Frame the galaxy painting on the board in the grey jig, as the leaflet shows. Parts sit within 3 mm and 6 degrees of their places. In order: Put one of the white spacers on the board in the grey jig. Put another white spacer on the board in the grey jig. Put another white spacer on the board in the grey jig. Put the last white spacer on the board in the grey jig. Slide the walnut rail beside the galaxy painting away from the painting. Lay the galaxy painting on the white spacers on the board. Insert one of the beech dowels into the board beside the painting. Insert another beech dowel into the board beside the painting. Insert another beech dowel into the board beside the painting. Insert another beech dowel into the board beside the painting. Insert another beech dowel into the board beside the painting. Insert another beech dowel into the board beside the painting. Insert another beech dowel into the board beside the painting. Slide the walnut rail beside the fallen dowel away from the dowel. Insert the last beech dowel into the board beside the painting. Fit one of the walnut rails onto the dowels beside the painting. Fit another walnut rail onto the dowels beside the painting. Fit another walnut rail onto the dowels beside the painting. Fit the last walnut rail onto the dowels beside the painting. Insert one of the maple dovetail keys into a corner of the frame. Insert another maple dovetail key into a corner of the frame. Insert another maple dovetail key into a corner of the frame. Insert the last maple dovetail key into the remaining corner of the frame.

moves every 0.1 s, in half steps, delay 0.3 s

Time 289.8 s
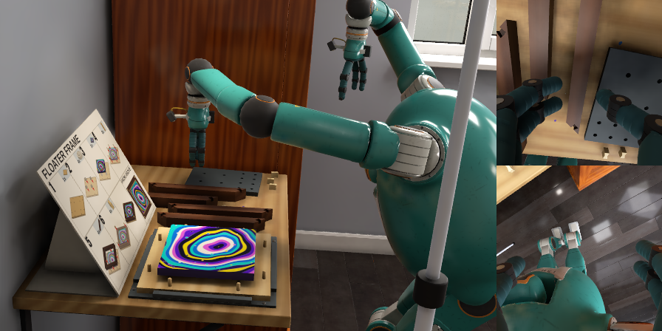C521 R578612700500600500548500588112t500435645i512564647m488565646e611573764 L473653656500600500495500600034t500526645i512475647m488475646e513603594

L503488483
L511476464
L518474432500502500500
L523484403500504500500
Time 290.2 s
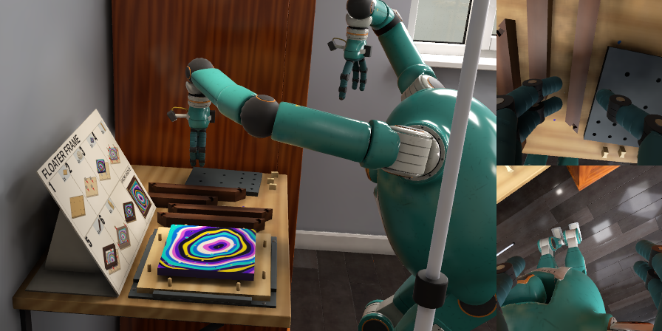C521 R579612700500600500548500587112t500435645i512564647m488565646e611573764 L473653656500600500495500600034t500526645i512475647m488475646e513603594

L527492387500504500500
L528502382500504498500
L529518386500506498500
L526538393500506498500
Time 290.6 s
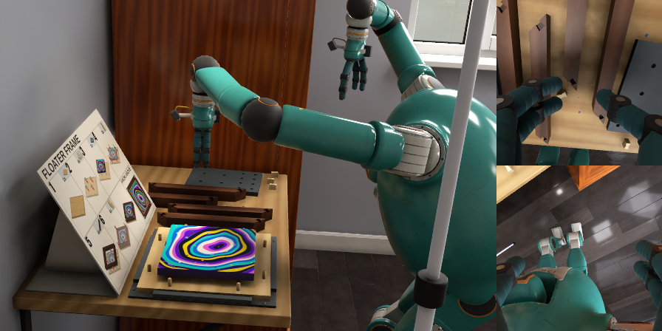C521 R579612700500600500548500587112t500435645i512564647m488565646e611573764 L477648643499600500497500600034t500526645i512475647m488475646e513600579

L522562418500504498500
L515578443500502498500
L508574470500502500500
L502556490500502500500e503512491
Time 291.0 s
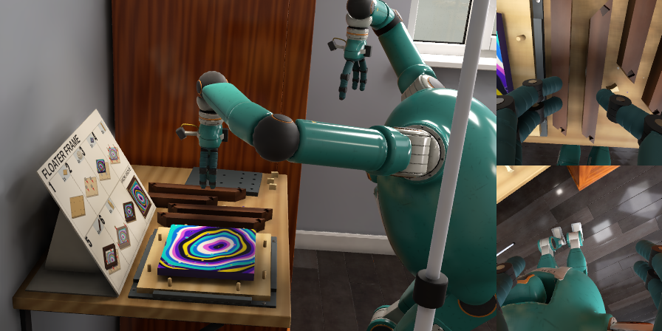C521 R579612700500600500548500587112t500435645i512564647m488565646e611573764 L484653616500600500501500600034t500526645i512475647m488475646e519601554

L500530498
L500508500
hold
L500500500
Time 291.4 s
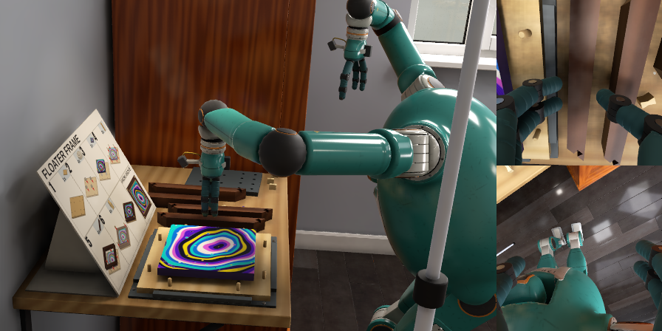C521 R579612700500600500548500587112t500435645i512564647m488565646e611573764 L485667610500600500502500600034t500526645i512475647m488475646e523606546

L500502500
L500512500
L500524500
L500528500
L500524500
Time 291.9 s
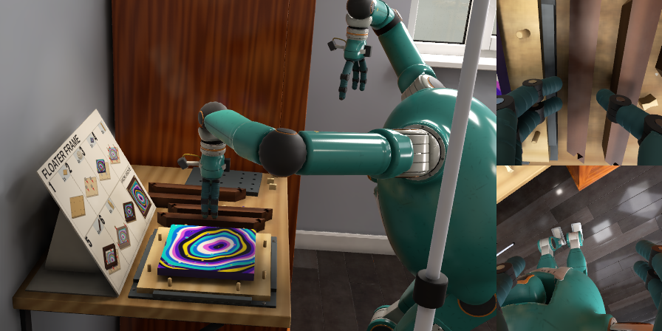C521 R579612700500600500548500587112t500435645i512564647m488565646e611573764 L485668610500600500502500600034t500526645i512475647m488475646e523606546

L500514500
hold
hold
hold
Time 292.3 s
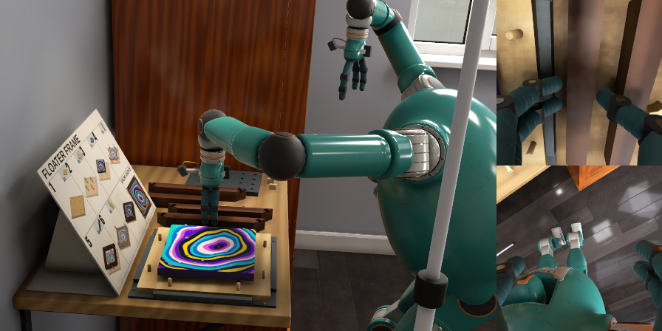C521 R579612700500600500548500587112t500435645i512564647m488565646e611573764 L485673610500600500502500600034t500526645i512475647m488475646e522608546

Lt500495500i500506500m500505500
hold
Lt500495500i500506500
Lt500501500i500506500m500505500
Lt500501500i500501500m500505500
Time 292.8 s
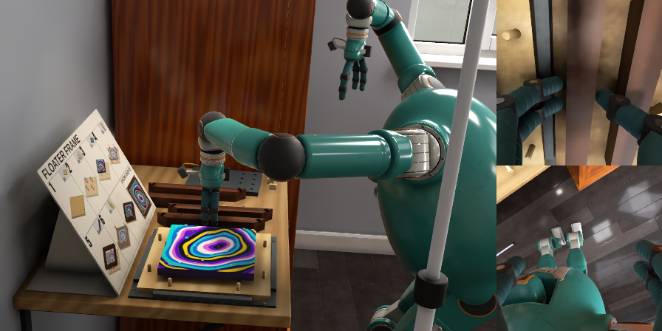C521 R579612700500600500548500587112t500435645i512564647m488565646e611573764 L485674610500600500502500600030t500524645i512477647m488477646e522608546

Lt500494498i500505498m500503499
Lt500480493i500513495m500510496
Lt500469486i500521491m500518492
L500496502t500468484i500524489m500522490
L500490502i500525489m500523490
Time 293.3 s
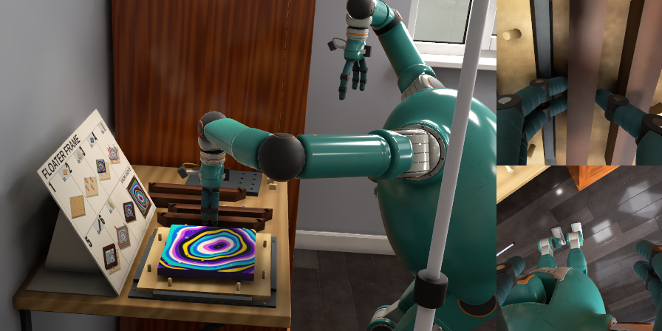C521 R579612700500600500548500587112t500435645i512564647m488565646e611573764 L485674610500600500502500600025t500524646i512481647m488481647e522608546

L500480500500498500500
L500470498500494500500
L494450485500480500500
L484430464500456500500
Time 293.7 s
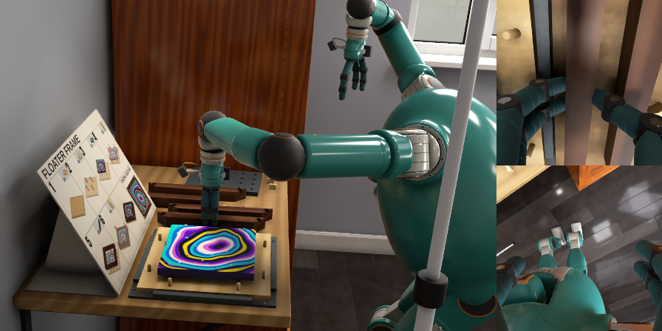C521 R579612700500600500548500587112t500435645i512564647m488565646e611573764 L485673610500600500502500600021t500520645i512481647m488481646e522608546

L477430441500436500500
L468448424500424500500
L462470413500416500500
L462484411500414500500
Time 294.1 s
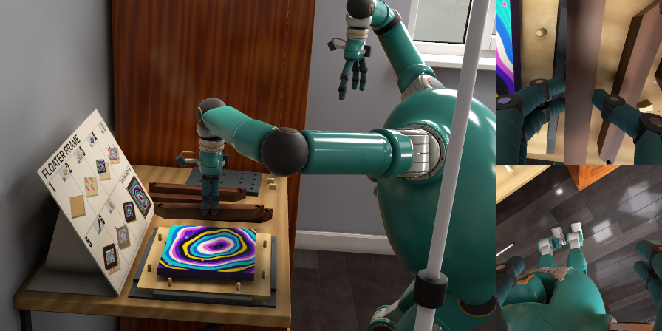C521 R579612700500600500548500587112t500435645i512564647m488565646e611573764 L484663607500600500485500599021t500520645i512481647m488481646e524604544

L464494411500416498500e526490472
L463500409500416498500e519492479
L459504405498418500500e517498481
L459508403498424500500e516502483
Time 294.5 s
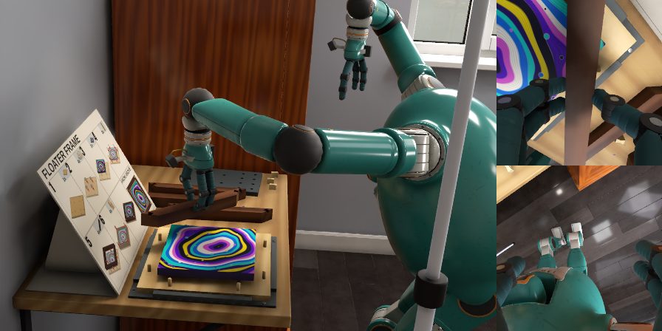C521 R579612700500600500548500587112t500435645i512564647m488565646e611573764 L478655591500600500438500578021t500520645i512481647m488481646e530601537

L465516416498438500500
L477524443498460500500
L487522470500480502500
L494510489500494502500
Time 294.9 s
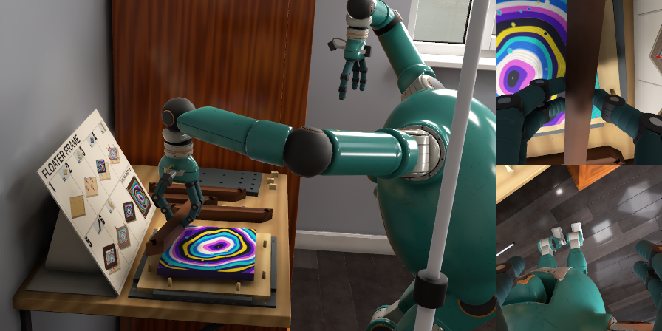C521 R579612700500600500548500587112t500435645i512564647m488565646e611573764 L468656568501600500402501521021t500520645i512481647m488481646e533600533

hold
hold
hold
L476500518498500498500
